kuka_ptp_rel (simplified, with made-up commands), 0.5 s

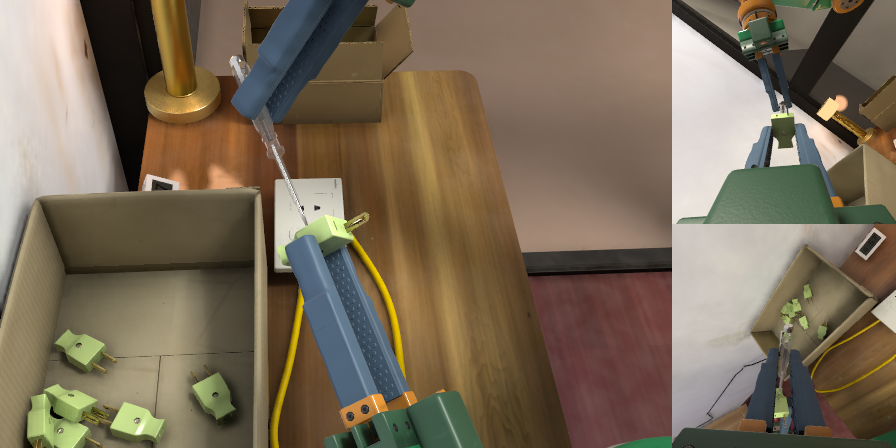R joints 96 48 -52 105 84 -97 -69, 442 -143 304, 56 26 -79, -63 -48 -61, 12. L joints 15 -5 -2 102 94 -64 -119, 411 -45 262, 32 -89 32, -51 -44 -73, 25. Torso joints 415. Camera 423 257 642, -4 -66 -75, -100 5 1

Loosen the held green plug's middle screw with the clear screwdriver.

R: PTP_REL {A1 0.17, A2 -0.28, A3 -0.06, A4 -0.30, A5 -0.06, A6 -0.09, A7 -0.01}
R: GRIP(0.3)
L: PTP_REL {A1 0.29, A2 2.16, A3 -1.87, A4 -0.41, A5 2.04, A6 2.11, A7 63.08}
L: GRIP(0.0)
